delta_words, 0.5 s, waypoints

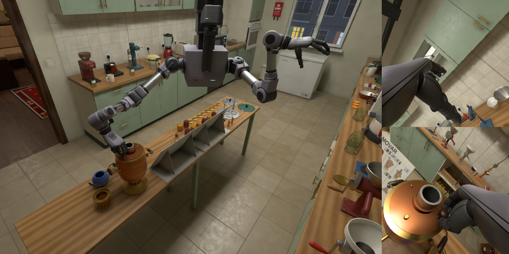R -378 786 898, -1 100 0, 90 0 -44, 19, tips 15 35 123, 23 70 125, 5 67 124, -11 40 64, -27 38 58. L 587 249 981, 69 69 -21, -56 69 45, 96, tips 15 12 123, 26 -105 124, 5 -106 125, -16 -106 122, -40 -102 103. Base. Camera 1117, 2 55 83, 100 -4 0

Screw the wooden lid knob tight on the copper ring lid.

R right 3 cw 53 close 16t502509498i500495499m500497499r500501494l500500496 L right 0 B500500500
